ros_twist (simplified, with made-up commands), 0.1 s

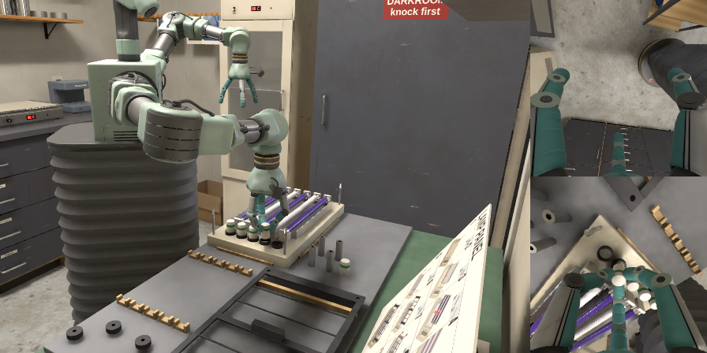R 356 -377 941, 0 0 -100, -90 43 0, 15, tips 0 -15 146, 14 8 145, -13 8 146. L 393 376 1141, 0 0 -100, 0 -100 0, 142, tips 0 82 147, 71 -41 147, -71 -41 147. Base. Camera 173 -1279 1359, 19 93 -30, 98 -19 2

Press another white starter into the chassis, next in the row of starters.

right_twist: {linear: {x: -0.004, y: -0.002, z: -0.016}, angular: {x: 0.22, y: -0.24, z: 0.00}}
right_gripper: {position: 0.000}
right_thumb: {thumb_x: 0.000, thumb_y: 0.000, thumb_z: 0.000}
right_index: {index_x: 0.000, index_y: 0.000, index_z: 0.000}
right_middle: {middle_x: 0.000, middle_y: 0.000, middle_z: 0.000}
left_twist: {linear: {x: 0.000, y: 0.000, z: 0.000}, angular: {x: 0.00, y: 0.00, z: 0.00}}
left_gripper: {position: 0.142}
left_thumb: {thumb_x: 0.000, thumb_y: 0.000, thumb_z: 0.000}
left_index: {index_x: 0.000, index_y: 0.000, index_z: 0.000}
left_middle: {middle_x: 0.000, middle_y: 0.000, middle_z: 0.000}
cmd_vel: {linear: {x: 0.000, y: 0.000}, angular: {z: 0.00}}
